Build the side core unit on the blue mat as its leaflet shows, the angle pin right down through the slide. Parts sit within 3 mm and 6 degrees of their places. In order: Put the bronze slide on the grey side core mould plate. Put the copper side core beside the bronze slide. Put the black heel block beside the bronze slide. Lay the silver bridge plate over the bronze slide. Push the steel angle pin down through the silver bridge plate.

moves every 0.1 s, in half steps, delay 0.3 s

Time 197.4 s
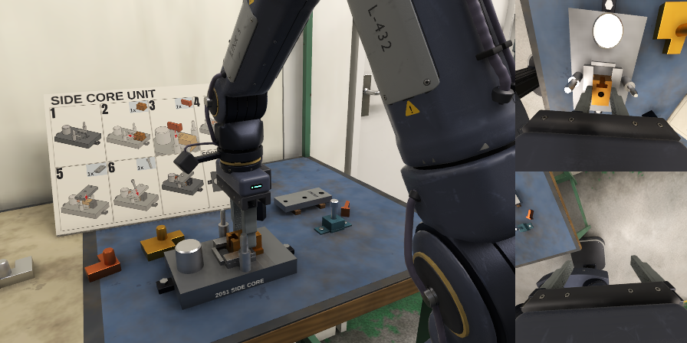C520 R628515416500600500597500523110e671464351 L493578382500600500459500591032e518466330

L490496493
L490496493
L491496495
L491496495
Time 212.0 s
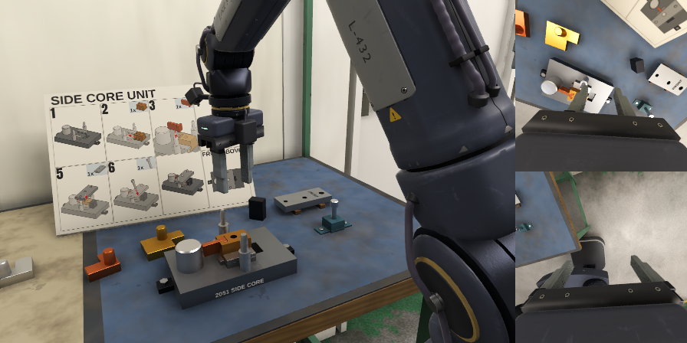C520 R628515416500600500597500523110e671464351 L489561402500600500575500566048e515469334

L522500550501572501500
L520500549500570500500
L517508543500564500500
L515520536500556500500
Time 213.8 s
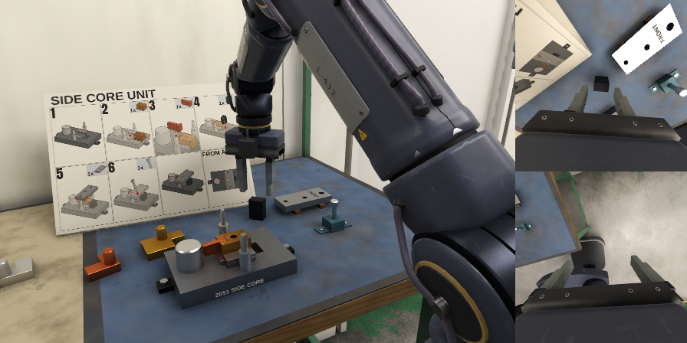C520 R629515416500600500597500523110e671464351 L498575424500600500592500462048e511481355

L501516499500500500460
L500512497500500500460
L500506497500500500460
L501502499500500500460
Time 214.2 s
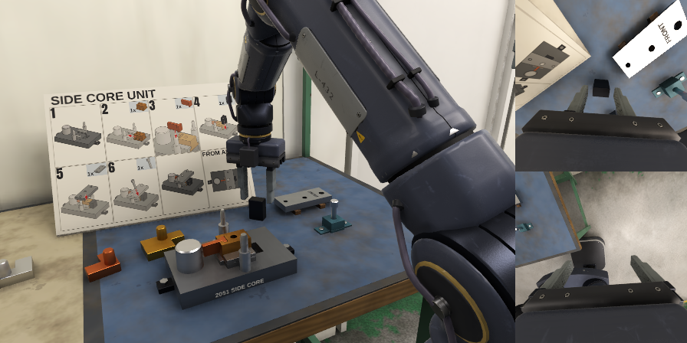C520 R628515416500600500597500523110e671464351 L499580424500600500593500462048e510483357

L501500499500500500468
hold
hold
hold
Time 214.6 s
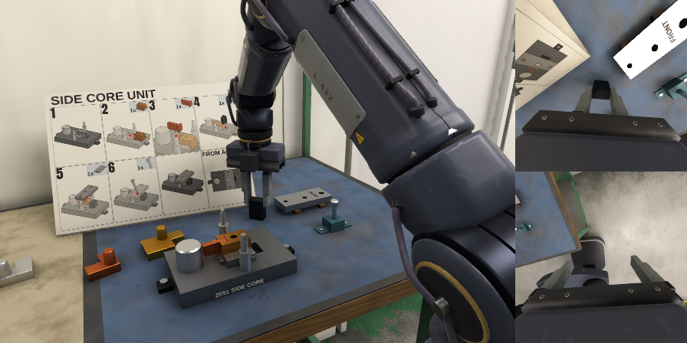C520 R629515416500600500597500523110e671464351 L499582424500600500593500462032e510484357

hold
L501482499
L501460499
L500426497501502501500
L501402493500504500500
L501396482500510500500
L500408467500516500500
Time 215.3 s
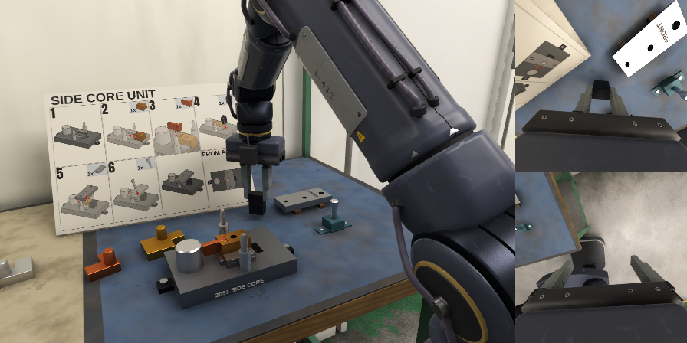C520 R628515416500600500597500523110e671464351 L499577424500600500592500462031e510482356

L498436452500524500500
L499456439500530500500
L497478424500540500500
L497492412500546500500
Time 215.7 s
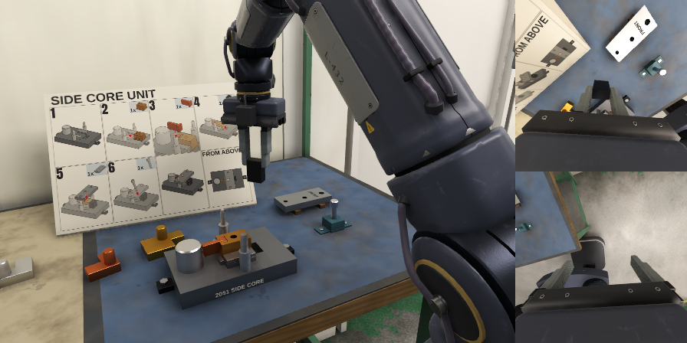C520 R629515416500600500597500523110e671464351 L498557420500600500589500454031e512476347

L498498402500552500500
L499502401500550500500
L498514411499546499500
L497528427497538500500
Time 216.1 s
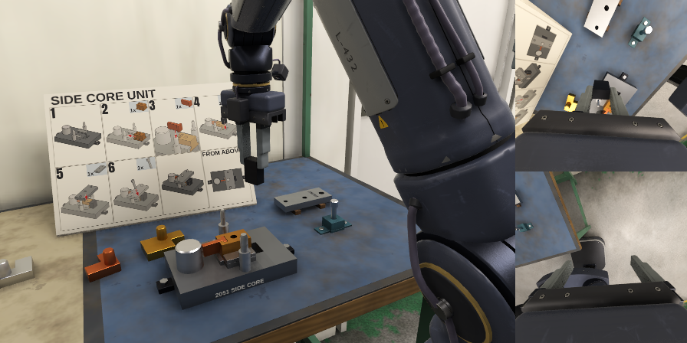C520 R628515416500600500597500523110e671464351 L498553405500600500573500432031e512469332

L498548455499524501500
L500564473500514500500
L501562487
L501546496
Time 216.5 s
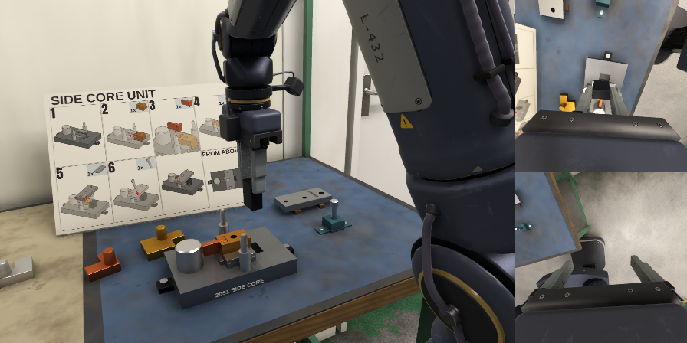C520 R628515416500600500597500523110e671464351 L497558386500600500545500411031e514466318

L501532499
L501522499
L501512499
L501506499
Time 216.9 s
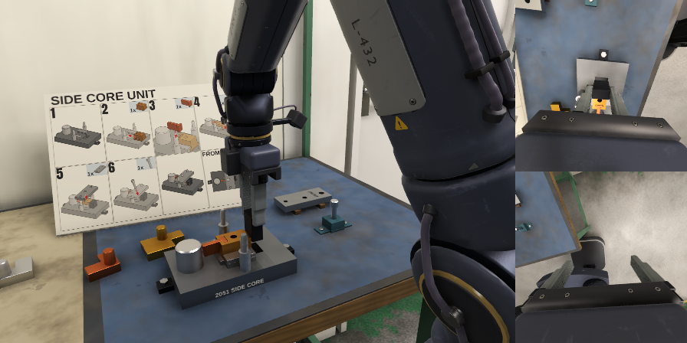C520 R628515416500600500597500523110e671464351 L497570384500600500541500409031e513467321

L501502499
hold
hold
hold
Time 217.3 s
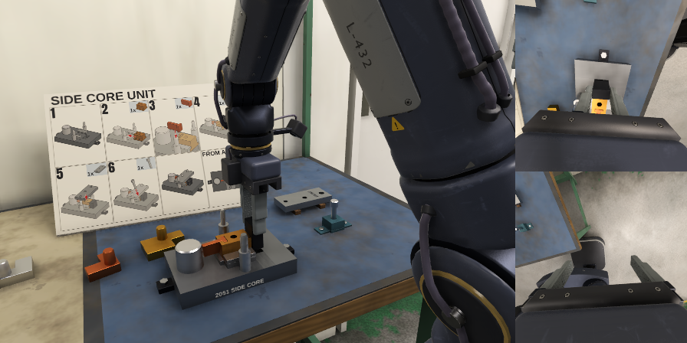C520 R628515416500600500597500523110e671464351 L497573384500600500542500409031e512468323

hold
L500498497
L500500497
L500504497
L500506497
L500508497
L501508499
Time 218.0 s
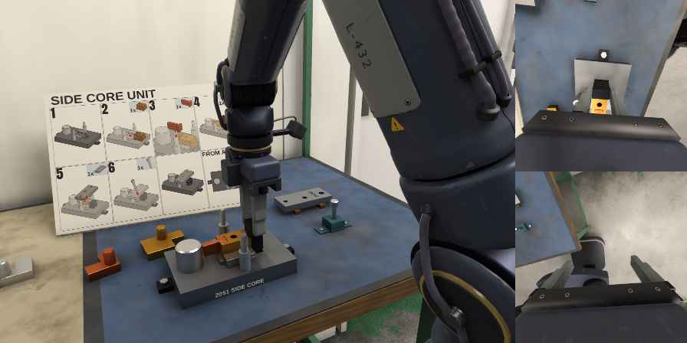C520 R628515416500600500597500523110e671464351 L497574384500600500542500409031e511468323

L501508499
L501508499
L501508499
L501508499
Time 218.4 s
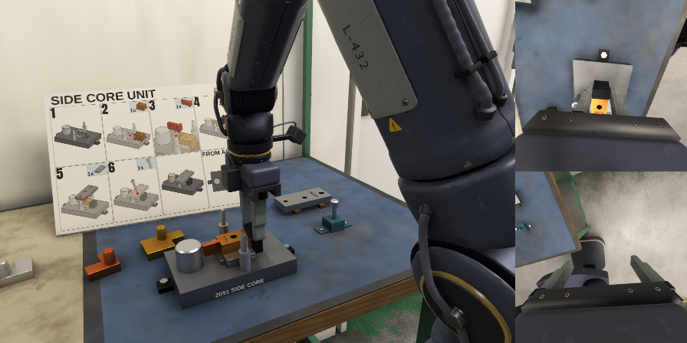C520 R628515416500600500597500523110e671464351 L497576384500600500542500409031e511468324

L500506497
hold
hold
L501498499
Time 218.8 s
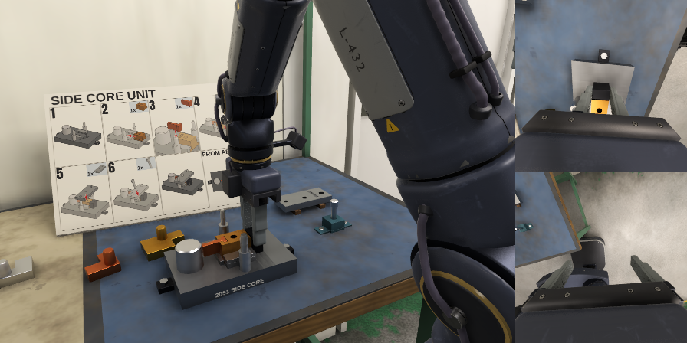C520 R628515416500600500597500523110e671464351 L497578384500600500542500409031e510469325

hold
hold
hold
L501500499500500500510
L499500499
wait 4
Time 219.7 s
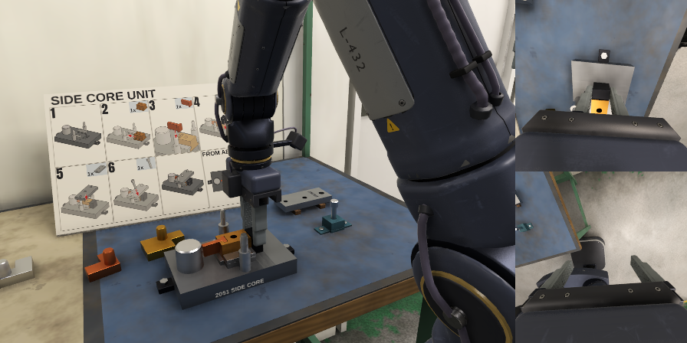C520 R629515416500600500597500523110e671464351 L497578384500600500542500409035e510469325

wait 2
L501482499
L501460499
L501438499
L503428500500496500528
L507438510500482500500
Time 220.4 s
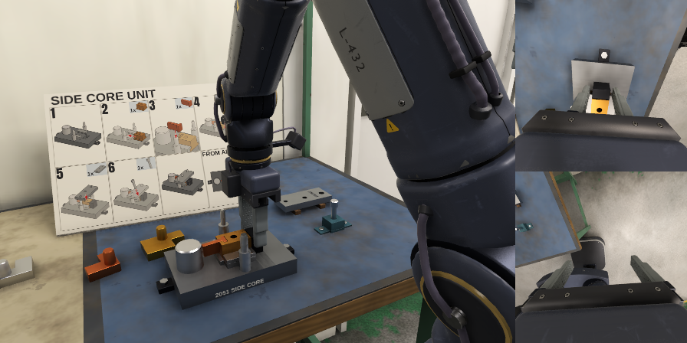C520 R628515416500600500597500523110e671464351 L497577384500600500542500409041e510469325

L513460521500464500500
L517480532500444500500
L521492539500430500500
L524498542500426500500
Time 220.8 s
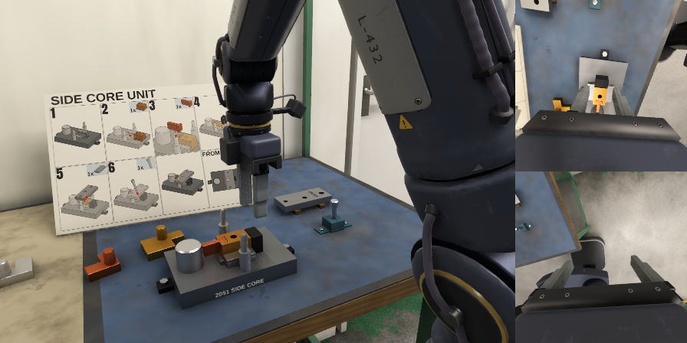C520 R629515416500600500597500523110e671464351 L497564385500600500547500412050e514466319

L523498543500426500500
L524498544500422500500
L524500544500422500500
L524500544501422499500
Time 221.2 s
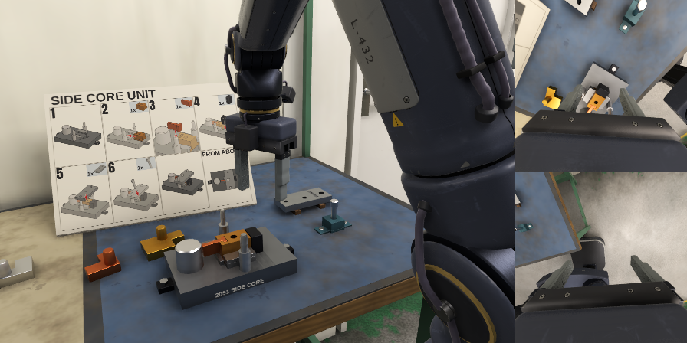C520 R628515416500600500597500523110e671464351 L501562393500600500581500442069e514467324

L523498543501424499500
L524498542500424500500
L524498544500422500500
L524498544501424501500
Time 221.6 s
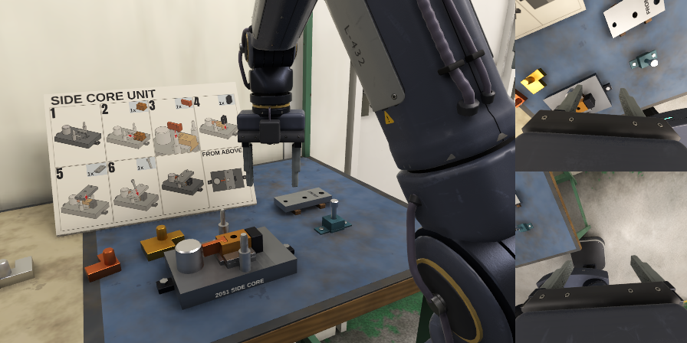C520 R629515416500600500597500523110e671464351 L506562402500600500600500495069e515468333

L523498543501424501500
L524500542500426500500
L524500542501424499500
L523498543501424499500
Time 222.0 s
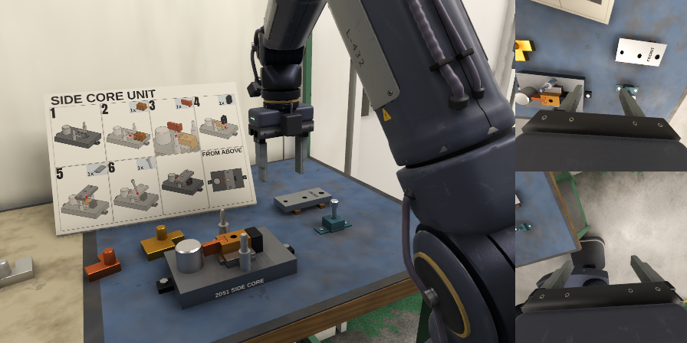C520 R629515416500600500597500523110e671464351 L511561411500600500590500544069e519470341

L523498543500422500500
L523500543500424500500
L523500543501426501500
L521500539501432501500
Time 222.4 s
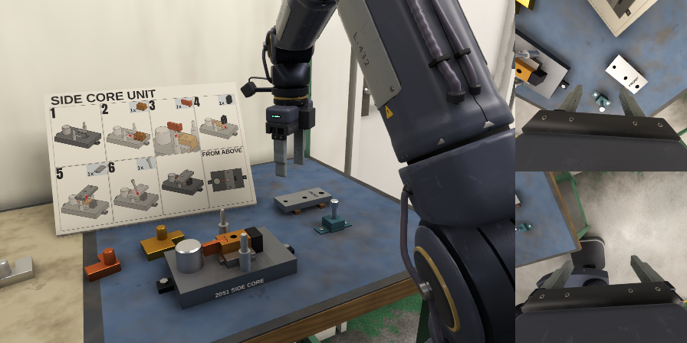C520 R629515416500600500597500523110e671464351 L516561422500600500546500589069e524472350

L518506533501440499500
L515524528501448499500
L512542522500458500500
L509562517501470501500
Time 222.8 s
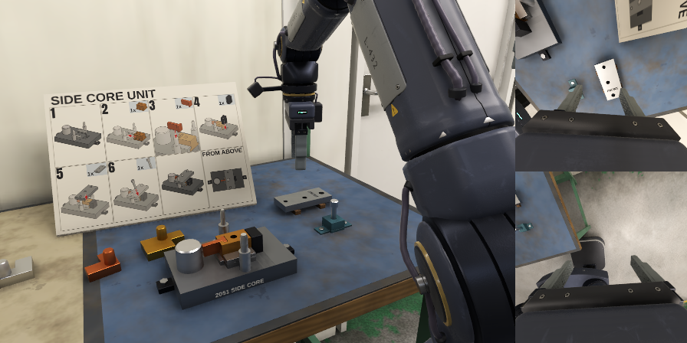C520 R629515416500600500597500523110e671464351 L521562431500600500494500600069e530475358

L506572511501482501500
L503562503500492500500
L501540499
L500518497
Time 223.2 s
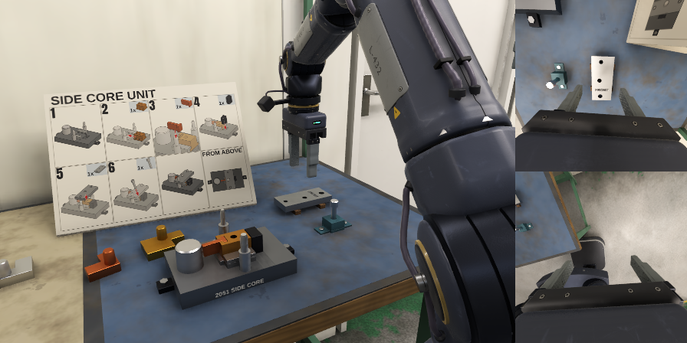C520 R629515416500600500597500523110e671464351 L524570437500600500463500593069e534480365

hold
hold
hold
hold
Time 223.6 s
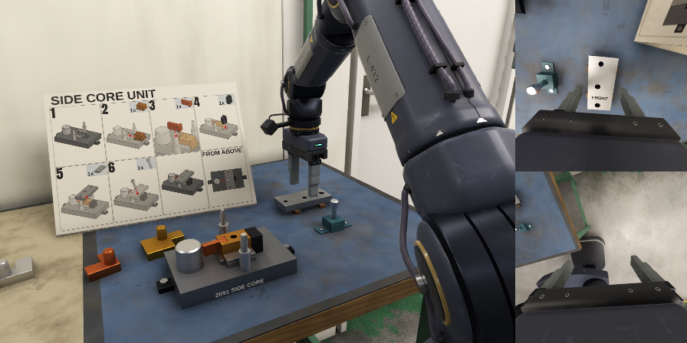C520 R629515416500600500597500523110e671464351 L524580437500600500459500591069e535483369

L500508497500498500500
L500518497
L500522497
L500518497
L500516497
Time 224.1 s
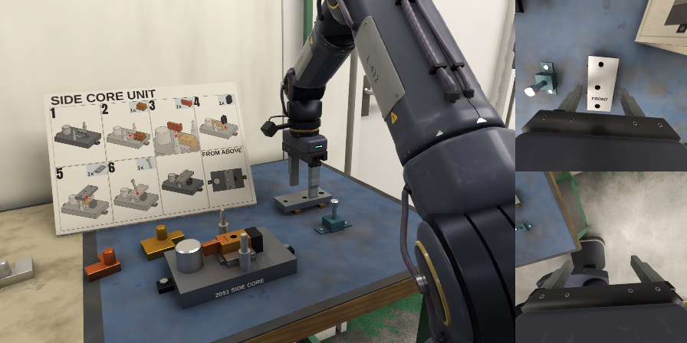C520 R629515416500600500597500523110e671464351 L524582437500600500459500591069e535484370

L500514497501500499460
L500510500501500499460
L500506500500500500460
hold
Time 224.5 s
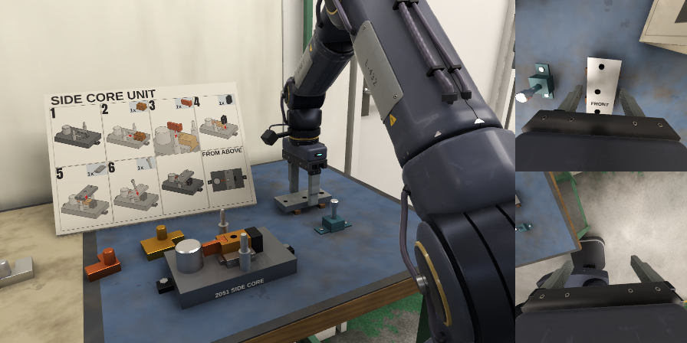C520 R629515416500600500597500523110e671464351 L524585437500600500459500591069e535485371

hold
L500498497501500501460
L500498497501500501490
L500498497500500500490
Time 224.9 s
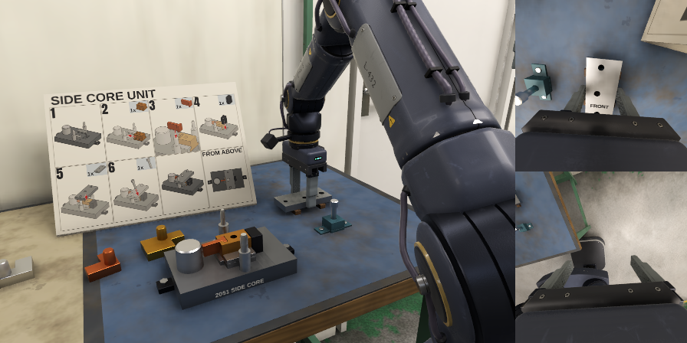C520 R629515416500600500597500523110e671464351 L524587437500600500459501591054e534486372

L500498497500500500490
hold
hold
hold
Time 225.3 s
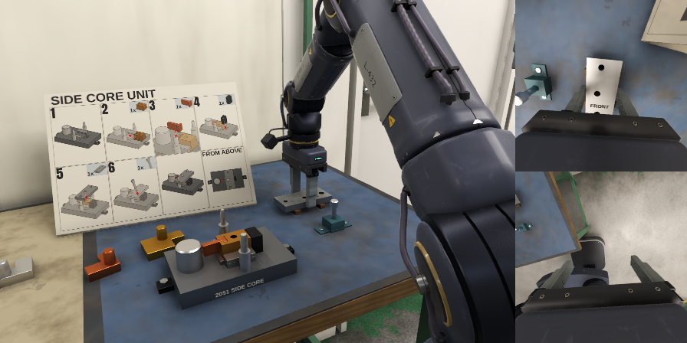C520 R629515416500600500597500523110e671464351 L524587437500600500459500591054e534486372

L499480499
L500458497
L500424497501502501500
L497398494500504500500
L491394486500512500500
L485410475500520500500
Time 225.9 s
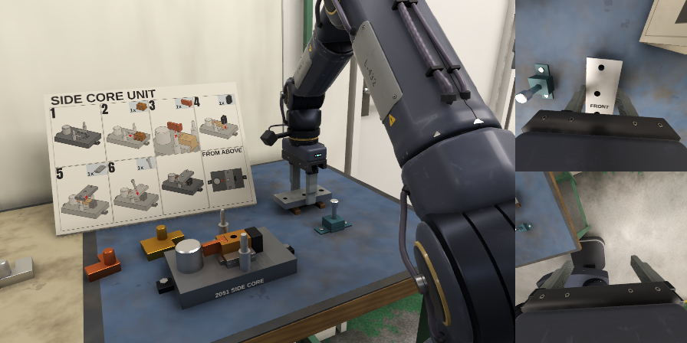C520 R629515416500600500597500523110e671464351 L524584437500600500459500591054e534484370

L479434464500526500500
L474456454500534500500
L465476440500544500500
L461488431500552500500
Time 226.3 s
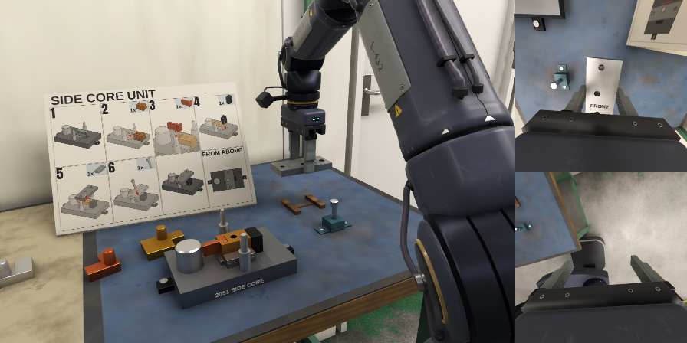C520 R629515416500600500597500523110e671464351 L522564434500600500467500594054e533477362

L454494424500558500500
L455494422500560500500
L453494421500560500500
L455494419500562500500
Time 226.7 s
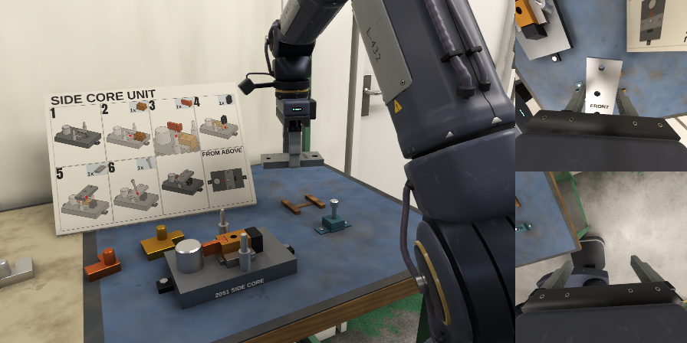C520 R629515416500600500597500523110e671464351 L516559424500600500492500600054e528471350

L452496420500562500500
L452496420499562501500
L453494421499560501500
L456494424500560500500
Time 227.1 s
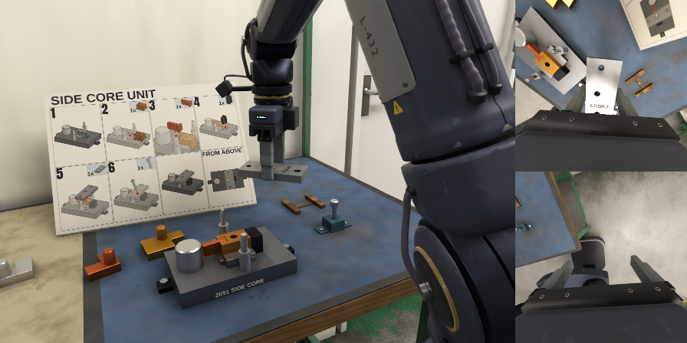C520 R628515416500600500597500523110e671464351 L506559408500600500536500593054e521467336

L462500432500552500500
L470506444499542501500
L479512461499530501500
L486516474500520500500
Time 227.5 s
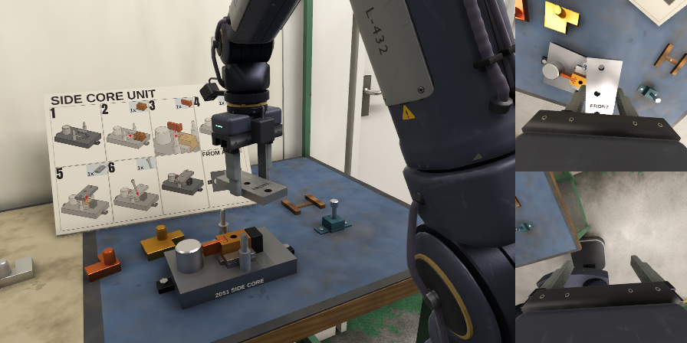C520 R628515416500600500597500523110e671464351 L495559390500600501578500563054e517465323

L494516486500510500500
L498514493
L501510499
L501506499
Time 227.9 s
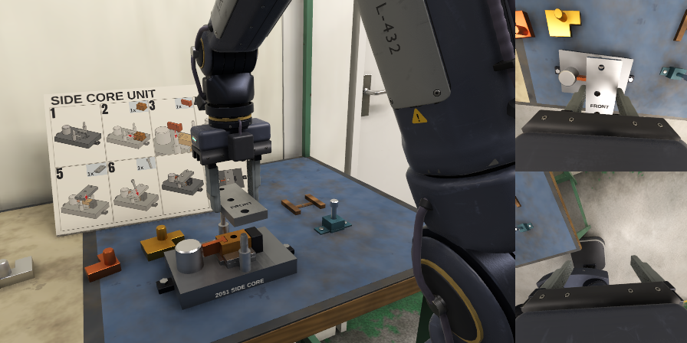C520 R628515416500600500597500523110e671464351 L490562381500600500590500543054e517465318

hold
hold
hold
hold
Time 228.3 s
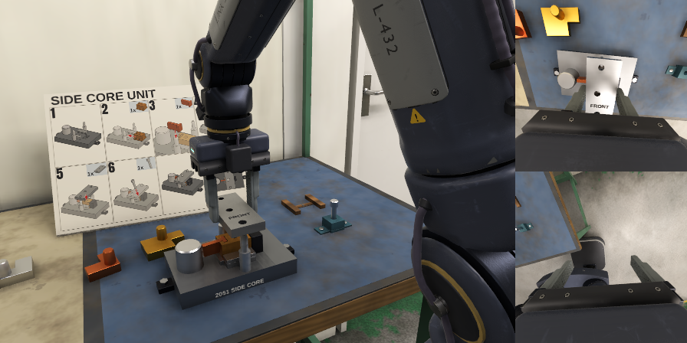C520 R628515416500600500597500523110e671464351 L489566380500600500591500542054e516465319

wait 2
L503498500
L503500500497502500500
L504504498
L501504499500500500500
L501506499
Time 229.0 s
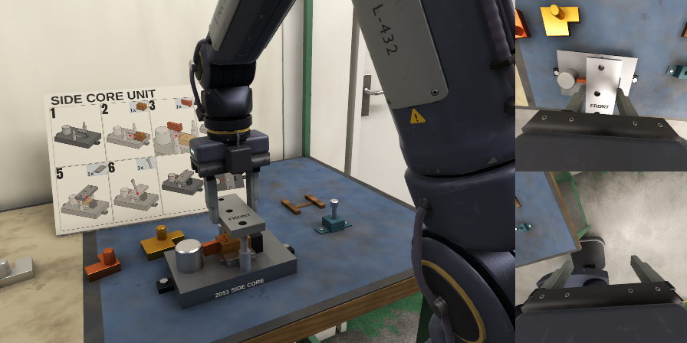C520 R628515416500600500597500523110e671464351 L489566380500600500591500542054e516465320

L501506499
L501506499
L501506499
L501504499
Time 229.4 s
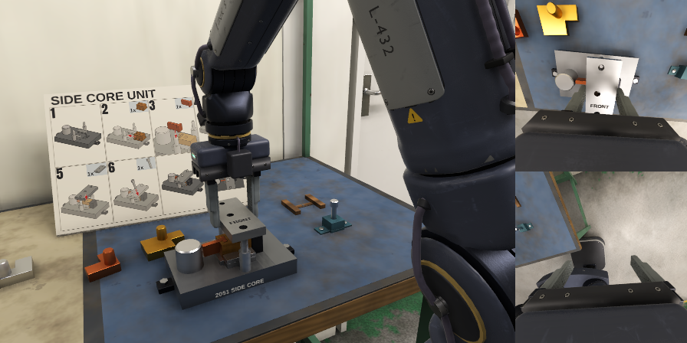C520 R628515416500600500597500523110e671464351 L489568380500600499591500541054e516466321

L501504499
L501504499
L501506499
L501506499
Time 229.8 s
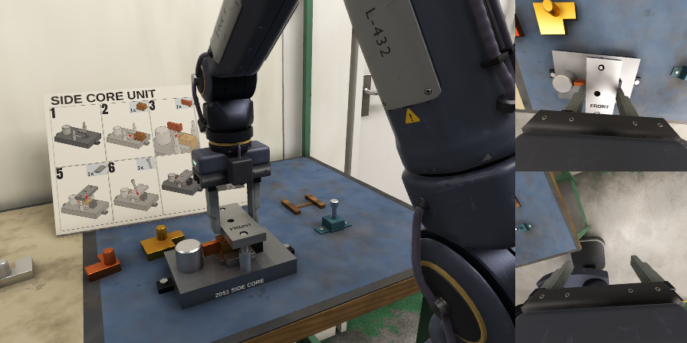C520 R628515416500600500597500523110e671464351 L489571380500600499591500541054e515466323

L501506499
L501504499
L501502499
hold
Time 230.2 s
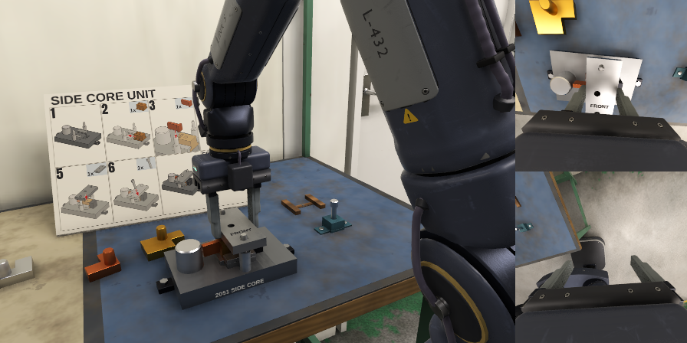C520 R628515416500600500597500523110e671464351 L489573380500600499591500541054e515466324

hold
L501494499
hold
hold
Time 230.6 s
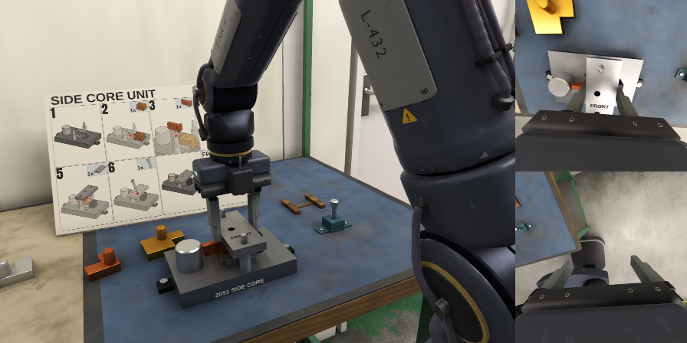C520 R628515416500600500597500523110e671464351 L489574380500600499591500541054e515467325

hold
L501500499500500500510
L501500499500500500509
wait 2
L500500497
hold
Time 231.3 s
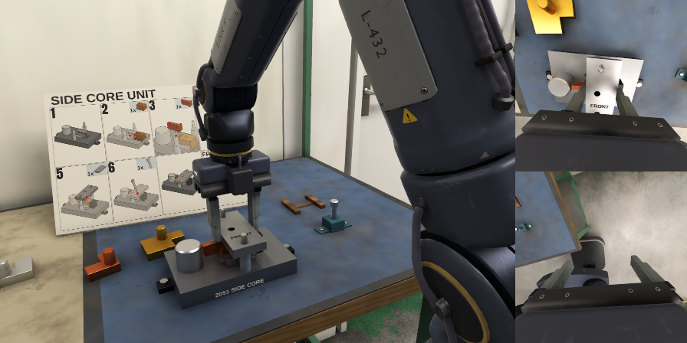C520 R628515416500600500597500523110e671464351 L489574380500600499591500541059e515467325

hold
hold
L501482499
L503466497
L504450498
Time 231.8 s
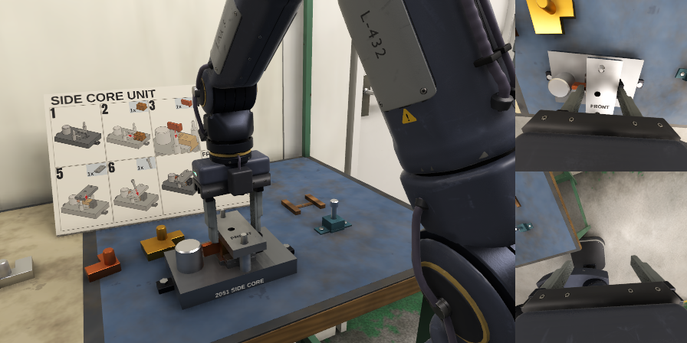C520 R628515416500600500597500523110e671464351 L489575380500600499591500541063e515467325

L510448504500500500469
L529456519
L555470535
L580484552
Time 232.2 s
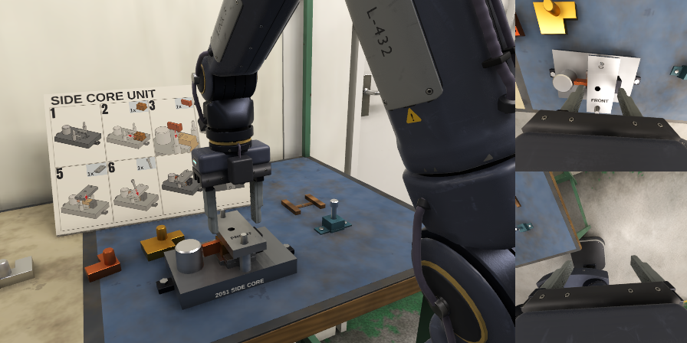C520 R628515416500600500597500523110e671464351 L490569380500600499591500541063e516466321

L598492565
L610496570
L611498571503500500500
L604504567
